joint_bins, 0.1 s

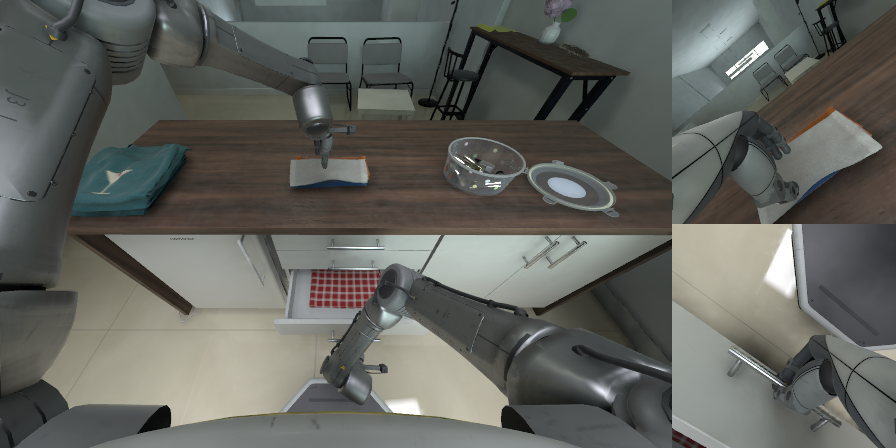R joints 51 -4 -140 73 -164 67 150, 368 -71 449, 95 0 -31, -31 0 -95, 0, tips 18 46 133, 25 56 136, 8 52 134, -11 57 130. L joints 114 32 -122 73 -95 39 -104, 763 34 978, 10 0 -100, -100 0 -10, 42, tips 14 -22 134, 25 -80 136, 7 -80 135, -11 -80 131. Torso joints 683. Base. Head 0 49. Camera 135 1 1379, 66 0 -75, 0 -100 0

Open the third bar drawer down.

127 127 127 129 128 130 130 0 128 128 128 128 128 128 128 128 128 128 128 128 128 128 128 128 128 128 128 102 128 128 128 128 128 128 128 128 128 128 128 128 128 128 128 128 128 128
